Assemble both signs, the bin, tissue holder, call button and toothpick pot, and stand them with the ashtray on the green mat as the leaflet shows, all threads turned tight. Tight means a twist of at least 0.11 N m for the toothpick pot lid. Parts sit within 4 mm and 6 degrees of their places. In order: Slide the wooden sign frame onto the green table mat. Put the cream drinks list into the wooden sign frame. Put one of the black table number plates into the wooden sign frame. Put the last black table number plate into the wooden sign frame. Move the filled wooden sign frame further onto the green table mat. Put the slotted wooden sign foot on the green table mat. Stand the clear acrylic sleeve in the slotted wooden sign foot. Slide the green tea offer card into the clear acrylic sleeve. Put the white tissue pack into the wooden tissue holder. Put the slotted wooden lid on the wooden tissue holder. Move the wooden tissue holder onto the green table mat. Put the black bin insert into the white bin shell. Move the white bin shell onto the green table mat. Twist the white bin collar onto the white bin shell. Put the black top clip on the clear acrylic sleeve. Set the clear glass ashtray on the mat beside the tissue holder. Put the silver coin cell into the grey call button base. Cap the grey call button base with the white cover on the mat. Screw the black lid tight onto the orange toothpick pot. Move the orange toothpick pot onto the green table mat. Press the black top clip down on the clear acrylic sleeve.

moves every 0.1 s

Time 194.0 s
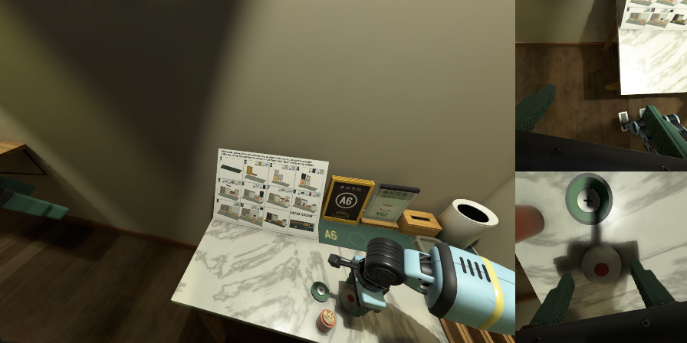C538 R567654297501600499521501598070e627578254 L403562306519591538590500456110e353551231

R500518500
R500510500
hold
hold
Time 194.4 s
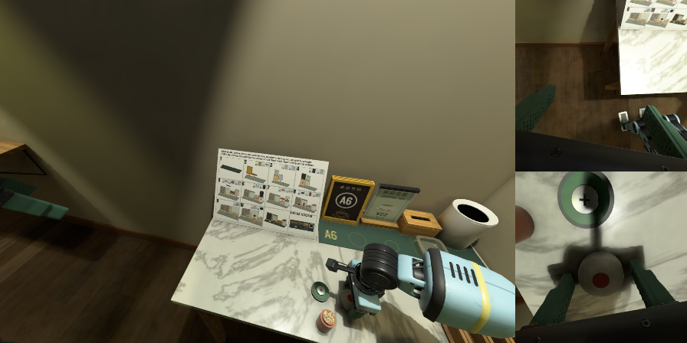C538 R567659297501600499521500598070e626580254 L403562306519591538590500456110e353551231

R500500500500500500460
R500500500500500500460
R500500500500500500460
R500500500500500500460
R500500500500500500490
R500500500500500500490
R500500500500500500490
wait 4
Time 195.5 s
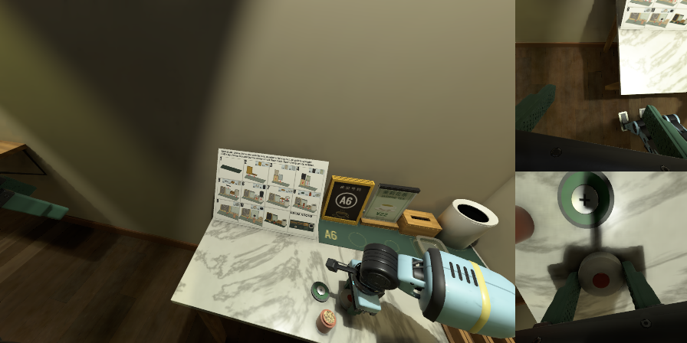C538 R567659297501600499521500598053e626580254 L403562306519591538590500456110e353551231

R497491500
R492483502500500499500
R480481506500500498500
R466485510499500496500
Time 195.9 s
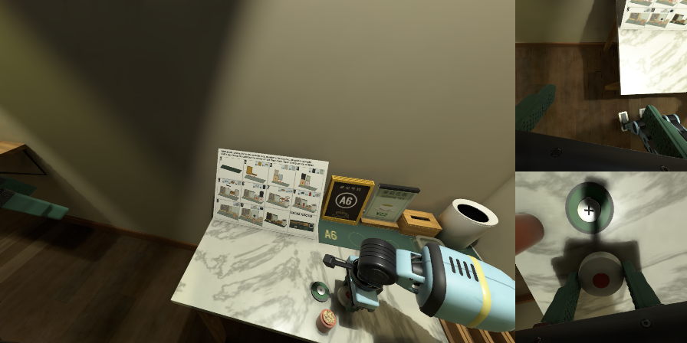C538 R563654298502600500521500598053e624579257 L403562306519591538590500456110e353551231

R458490512498500495500
R457495512499500495500e463507535
R468503509500500497500
R481510505500500498500
